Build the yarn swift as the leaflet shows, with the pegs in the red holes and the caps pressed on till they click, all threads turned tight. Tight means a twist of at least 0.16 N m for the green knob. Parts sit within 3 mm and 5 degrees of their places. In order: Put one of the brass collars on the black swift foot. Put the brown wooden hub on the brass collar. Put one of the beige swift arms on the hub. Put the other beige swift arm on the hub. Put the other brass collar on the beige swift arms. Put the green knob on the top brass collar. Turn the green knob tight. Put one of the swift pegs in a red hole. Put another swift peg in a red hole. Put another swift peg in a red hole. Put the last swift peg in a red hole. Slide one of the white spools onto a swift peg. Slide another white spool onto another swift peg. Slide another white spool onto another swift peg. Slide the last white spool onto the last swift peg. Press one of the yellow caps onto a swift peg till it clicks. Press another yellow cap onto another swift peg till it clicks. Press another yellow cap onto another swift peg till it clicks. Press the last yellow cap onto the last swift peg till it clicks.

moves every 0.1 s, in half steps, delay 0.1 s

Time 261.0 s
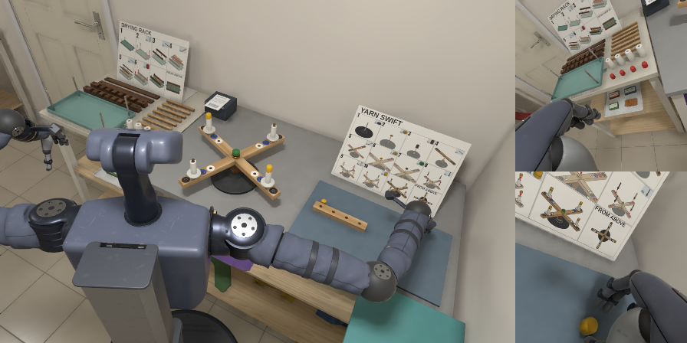C544 R650740434500600500577500564037t515521624i524573625m506573625r490540566l479539560e584685354 L356691455500600500500500400096t515512623i521394624m504394625r487393622l472396602e311673371

R500516500t500504500i500495500m500495500
R500510500t500503500i500495500m500495500
Rt500503500i500495500m500496500
Rt499503500i500495500m500495500
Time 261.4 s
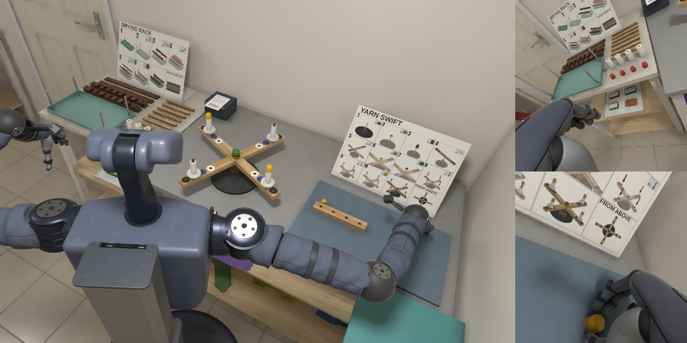C544 R650744435500600500577500564027t516525624i524567625m506567625r490540566l479539560e584685354 L356691455500600500500500400096t515512623i521394624m504394625r487393622l472396602e311673371

Rt499503500i500495500m500495500
Rt500504500i500495500m500495500
Rt500504500i500495500m500495500
Rt500499500i500494500m500499500
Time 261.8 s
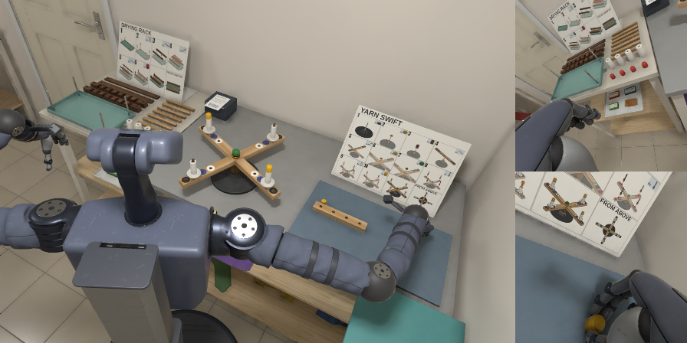C544 R650744435500600500577500564018t515528624i524561626m506562625r490540566l479539560e584685355 L356691455500600500500500400096t515512623i521394624m504394625r487393622l472396602e311673371

Rt500504499i499498499m500498499l500500499
R500502500t501513497i498496498m500495498r500500498l500500498
Rt502516496i498496498m500494498r500500497l501500497
R500498500i499494498m500494497r500500497l501501497
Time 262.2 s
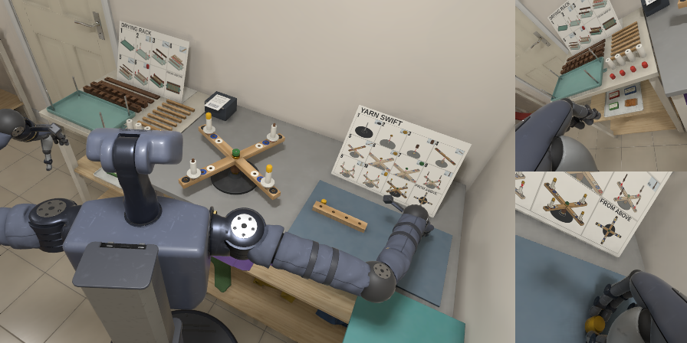C544 R650745435500600500577500564016t515529624i524559625m506560625r490540565l478539559e584685355 L356691455500600500500500400096t515512623i521394624m504394625r487393622l472396602e311673371

R500486500t502514496i499493498m499493497r500500497
R500468500r500500497l501501498
R494442502t501514496r500500497l500500498
R486422503
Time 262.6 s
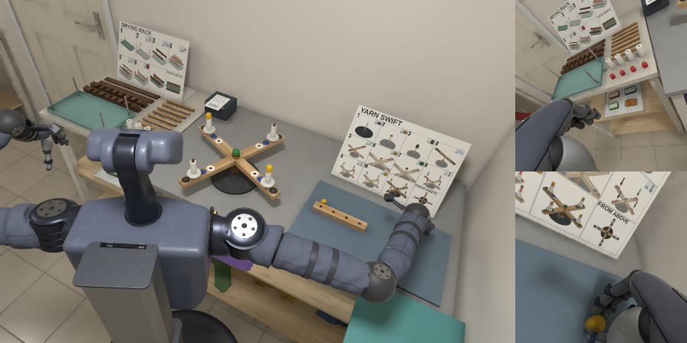C544 R650741435500600500577500564014t515530624i524559626m506560625r490540561l479540556e584685354 L356691455500600500500500400096t515512623i521394624m504394625r487393622l472396602e311673371

R472412509t501515496i499492497r500501497l500500498
R455410514500500502500t502517495i498491497m500492497l500501498e498498494
R437418522500494502500t502519494i498490497m500491496r500501498l500501498e498504496
R425428525500486500500m500490496r500501498l500501498
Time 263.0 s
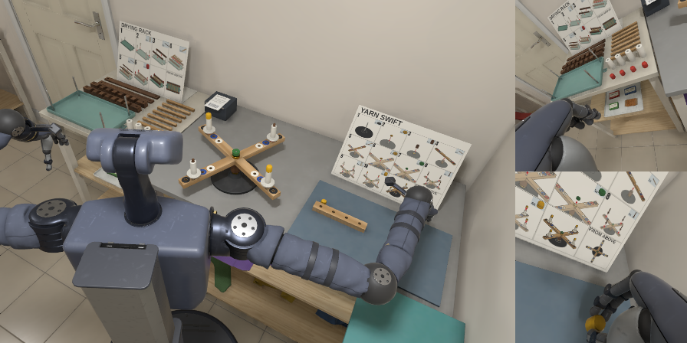C544 R644723436500600500577500564014t515530624i524559625m506560625r490541558l479540553e584684352 L356691455500600500500500400096t515512623i521394624m504394625r487393622l472396602e311673371

R415442527500482500500t502519494
R409456529500480502500i498490496r499501499l500501499
R403466532500480502500
R401474534500480502500e502502506
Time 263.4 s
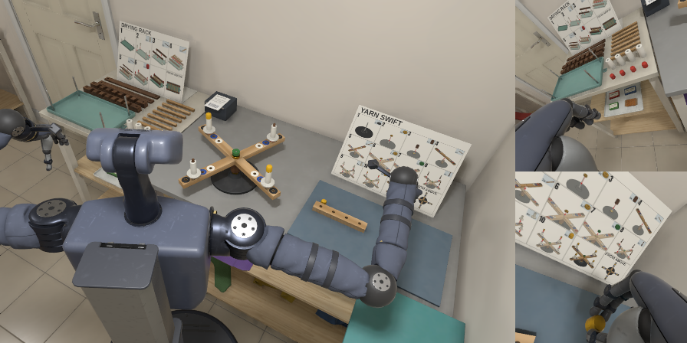C544 R626710442500600501569499573014t515530624i524558626m506560625r490542556l478541551e583684351 L356691455500600500500500400096t515512623i521394624m504394625r487393622l472396602e311673371

R399478534500482502500e504506512
R399482534500484502500
R399482534500484502500
R399482534500482502500
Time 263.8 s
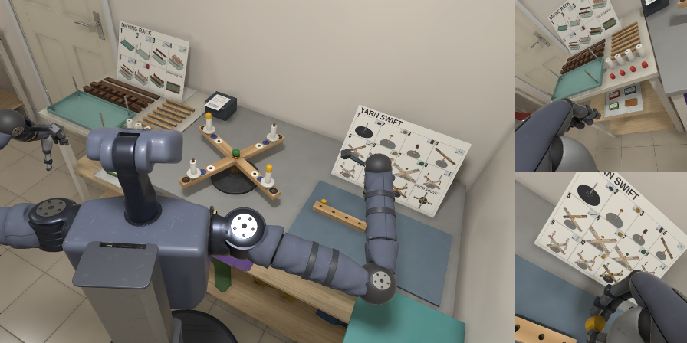C544 R607705448500600501559500580014t515530624i524558625m506559625r490542556l478542551e584684353 L356691455500600500500500400096t515512623i521394624m504394625r487393622l472396602e311672371

R399482532500482500500
R399482532500484500500e510492544
R399482532500484502500e512492550
R401482532500482502500e510488554
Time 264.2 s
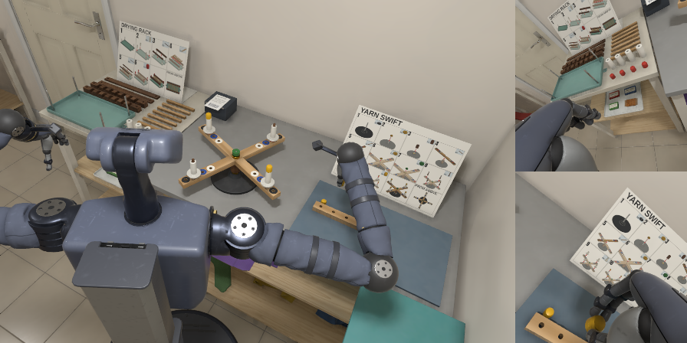C544 R582701456500600501548499588014t515530624i524558625m506559625r490542556l478542551e586681360 L356691455500600500500500400096t515512623i521394624m504394625r487393622l472396602e311672371

R399482530500482502500
R399480530500482502500
R399482528500482500500t501518494i499492497m500492496r500501499
R397482528500480500500t502520494i498491497m499491496
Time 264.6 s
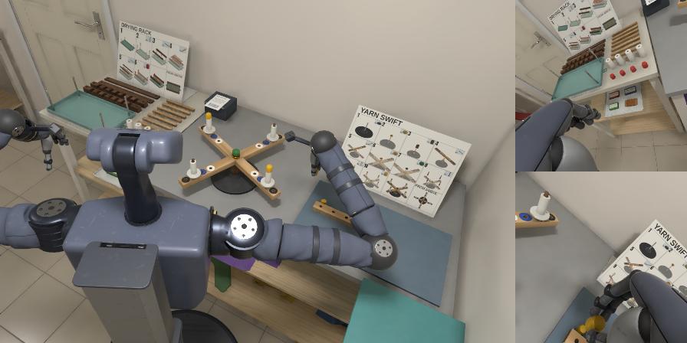C544 R560697463499600501536500593014t515530624i524558625m506559625r490542556l478542551e588678373 L356691455500600500500500400096t515512623i521394624m504394625r487393622l472396602e311673371

R397482526500480502500t501514496i499494498m500493497
R397482526500480502500t501516495i498493497
R397480524500480500500t501514496i499494498m500493497
R397480522500482500500
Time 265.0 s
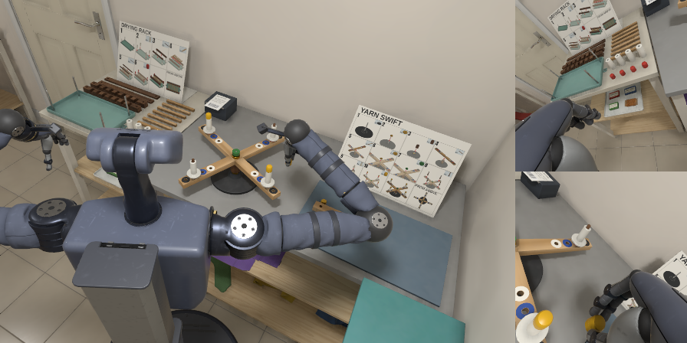C544 R540694468499600501523500597014t515530624i524558626m506560625r490543556l478542551e587672391 L356691455500600500500500400096t515512623i521394624m504394625r487393622l472396602e311673371

R397482520500484502500e471464585
R397482516500488502500
R395480514500488500500
R393480512502488500500
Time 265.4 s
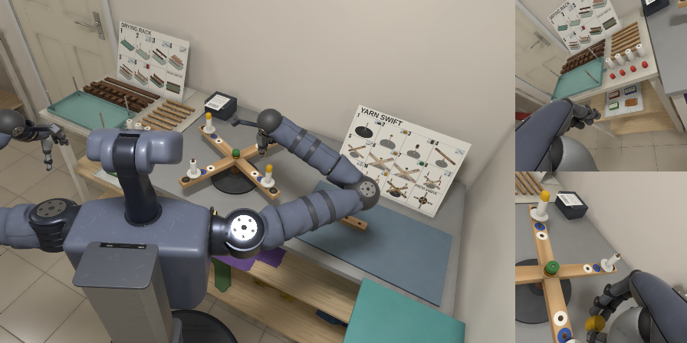C544 R518690473499600500510500599014t515530624i524559626m506560625r490543556l478542551e581665410 L356691455500600500500500400096t515512623i521394624m504394625r487393622l472396602e311673371

R394482506502486502500i498493498
R396482502500486502500e439464572
R396484498500484502500t501515496e433462566
R394488494500482500500
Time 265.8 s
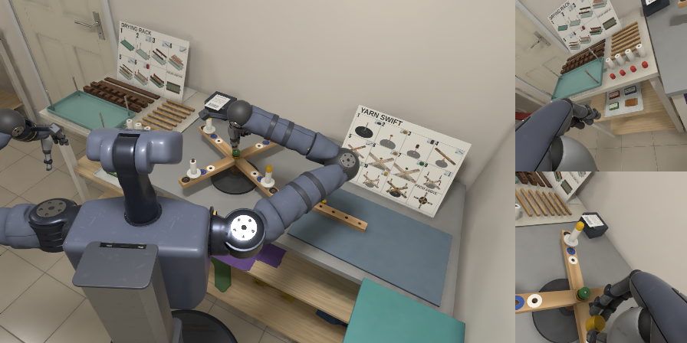C544 R495685474499600501501499600014t515530624i524559626m506560625r490543556l478542551e568657428 L356691455500600500500500400096t515512623i521394624m504394625r487393622l472396602e311673371

R394496494500480500500
R398506494500480502500
R414524495500486502500
R436538496t502518494i498491497m499491496
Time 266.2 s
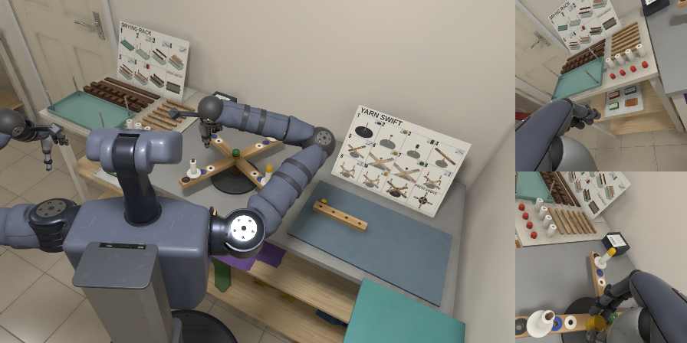C544 R469684473499600500485500599014t515530624i524559626m506560625r490543556l478542551e553652441 L356691455500600500500500400096t515512623i521394624m504394625r487393622l472396602e311673371

R466540499t502519494e473506519
R488532500
R500516498t501513496i499493497m500493497
hold
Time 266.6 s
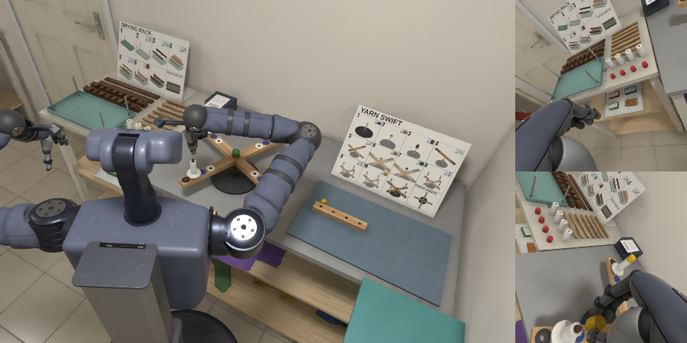C544 R460692473498600500483500599014t515531624i524559626m505560625r490543556l478542551e546653446 L356691455500600500500500400096t515512623i521394624m504394625r487393622l472396602e311673371

hold
R500500500
R500502500
R496512500502500498500
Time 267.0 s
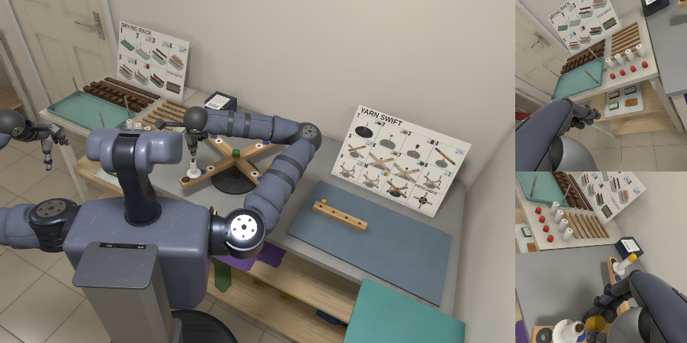C544 R460692473498600500483500599014t515530624i524558625m506560625r490543556l478542551e546654446 L356691455500600500500500400096t515512623i521394624m504394625r487393622l472396602e311673371

R494524500
R494524498502500498500
R496520498
R498514500
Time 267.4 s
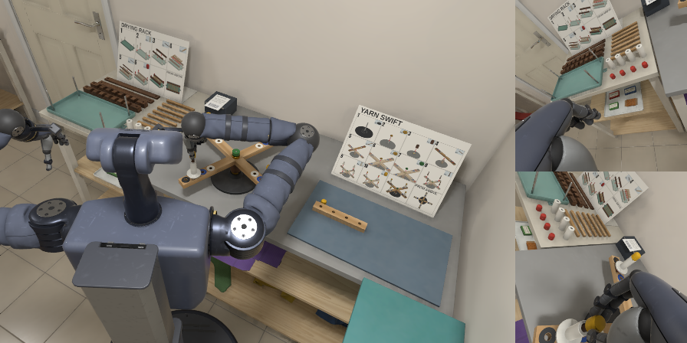C544 R459697473499600502483498599014t515530624i524558625m506560625r490543556l478542551e545655447 L356691455500600500500500400096t515512623i521394624m504394625r487393622l472396602e311673371

R502512502
R502510502
R502510502
R502512502
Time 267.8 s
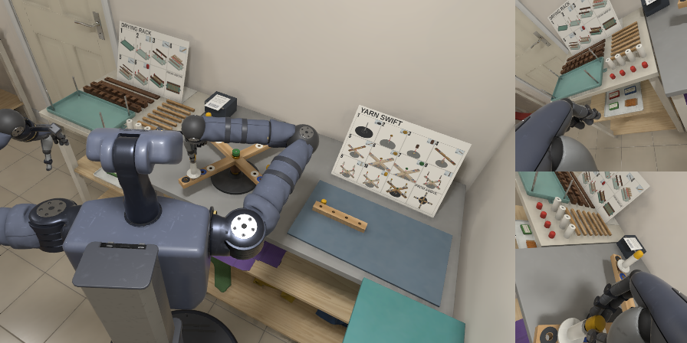C544 R459699473499600502483498599014t515530624i524558625m506560625r490543556l478542551e545657448 L356691455500600500500500400096t515512623i521394624m504394625r487393622l472396602e311673371

R500514500
R498512498502500498500
R496510496504500496500
hold
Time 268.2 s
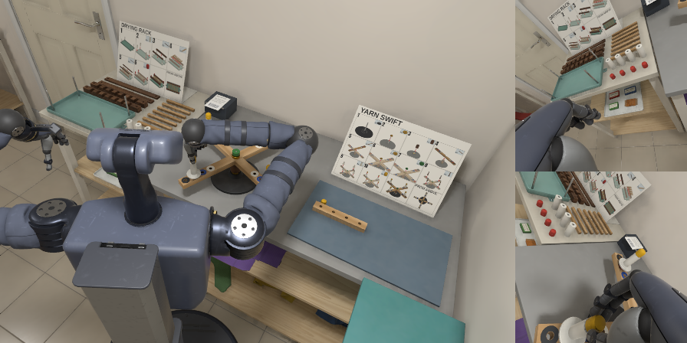C544 R459702473500600502483498598014t515530624i524558625m506560625r490543556l478542551e544658448 L356691455500600500500500400096t515512623i521394624m504394625r487393622l472396602e311673371

hold
hold
R500500500t501516495i498493498m500492496
R498504498500500498500t502521493i498490497m500490495
R496508498502500496500m500489495
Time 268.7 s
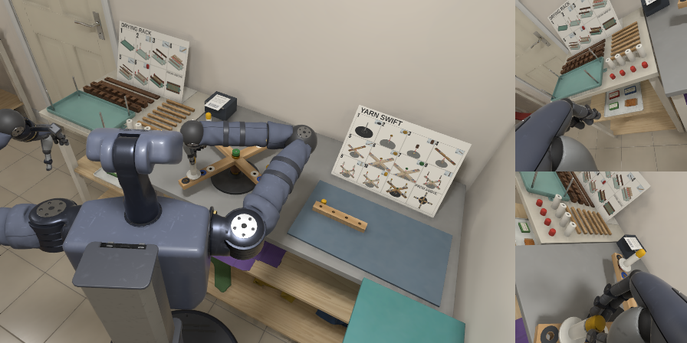C544 R458702473501600503483497598014t515530624i524559625m506560625r490543556l478542551e543658449 L356691455500600500500500400096t515512623i521394624m504394625r487393622l472396602e311673371

R496510498502500496500t502522492i498489496
R496510496504500496500
R496512496504500496500t502523492i497489496m499488495
R496514496502500496500t502526490i497487495m499486494
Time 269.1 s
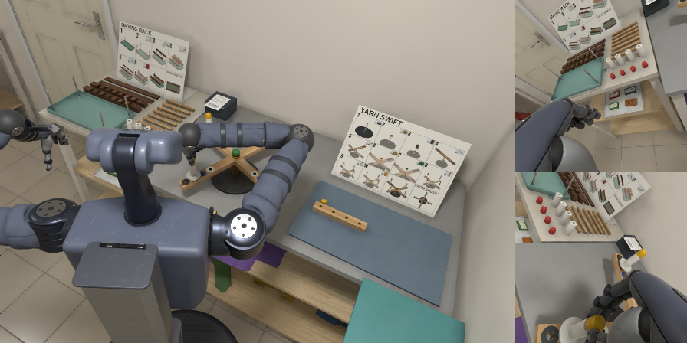C544 R458704472504600506483495598013t515531624i524558625m506560625r490543556l478542551e541658450 L356691455500600500500500400096t515512623i521394624m504394625r487393622l472396602e311673371

R498516498t503529488i497486494m499485493
R500518500t504530488i497485494
R502520500m500484493
R504522500
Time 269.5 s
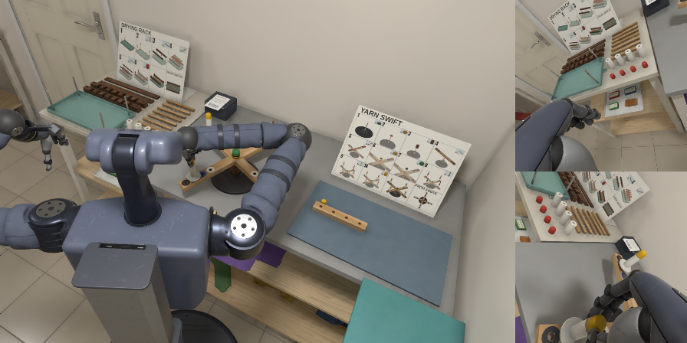C544 R457705472505600507483494598013t514531624i523558625m505560625r490543556l478542551e540658451 L356691455500600500500500400096t515512623i521394624m504394625r487393622l472396602e311673371

R504524500498500498500
R504526502
R502502502498500500500
hold
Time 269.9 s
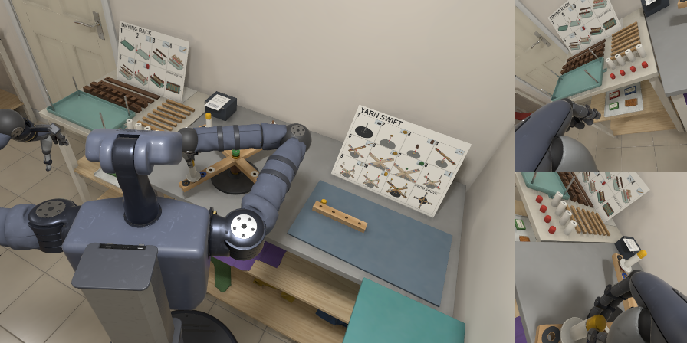C544 R457706472506600508483493598013t515531624i523558625m507560625r490543556l478542551e540659451 L356691454500600500500500400096t515512623i521394624m504394625r487393622l472396602e311673371

hold
hold
hold
hold
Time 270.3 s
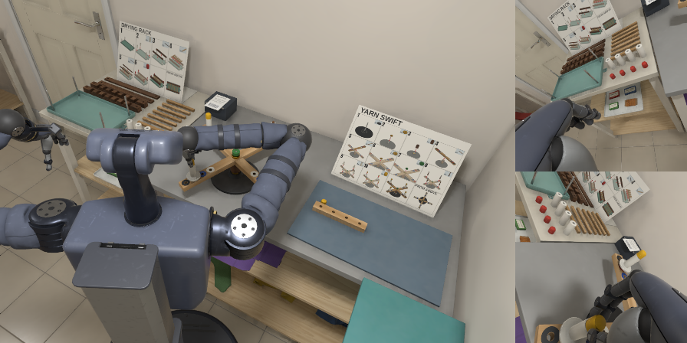C544 R457705472506600507483494598013t515531624i523558625m507560625r490543556l478542551e540658451 L356691455500600500500500400096t515512623i521394624m504394625r487393622l472396602e311673371

R506500500496500502500
R508494502492500504500t503523492i498488496m498488495
R510490504492500506500t501508498i499496499m499496499
R510488506494500506500t500499500i500501500m500501500
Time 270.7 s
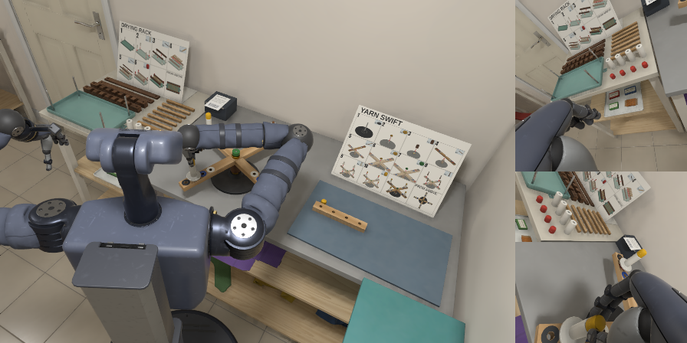C544 R458704472504600505483496598013t515531624i523558626m507560625r490543556l478542551e541658450 L356691455500600500500500400096t515512623i521394624m504394625r487393622l472396602e311673371

R508488506496500506500t500498500i500502500m501502500
R504490504t500497500i500503500m501503500
R502494502498500502500t500497500i500504500m501504500
Rt500491499i500512499m500511499r500498504l501498503
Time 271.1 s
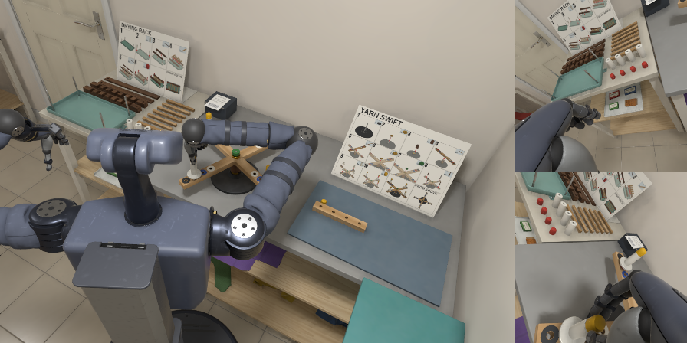C544 R459702473501600501483499599019t515528624i523561626m507562626r490543556l478542551e544659449 L356691455500600500500500400096t515512623i521394624m504394625r487393622l472396602e311673371

Rt500494500i500510500m500509500r500499503l500499503
Rr500498506l501498505
Rm499501500l500499503
R502488500t501501501
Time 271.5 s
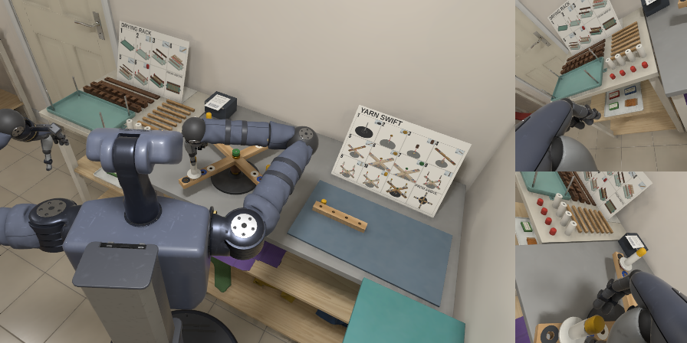C544 R459702473500600501483499599035t514521624i523571626m507572625r490541559l478541554e545659448 L356691455500600500500500400096t515512623i521394624m504394625r487393622l472396602e311673371

R506474500t501501500r500500502l500500502
R524456499r500500502
R546446498500498500500t500499500i500501500m500501500r500500502
R576454497500490500500r500500502l501500502
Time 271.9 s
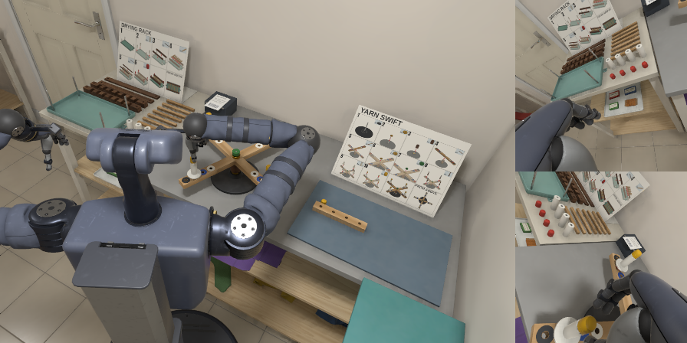C544 R461696473500600501483499599035t515522624i523572626m506572625r490540563l478539557e547657447 L356691455500600500500500400096t515512623i521394624m504394625r487393622l472396602e311673371

R600470496500480500500m500501500r500500502e599516426
R612488496500474500500e603530410
R612498496500474500500e594538403
R610506496498476500500
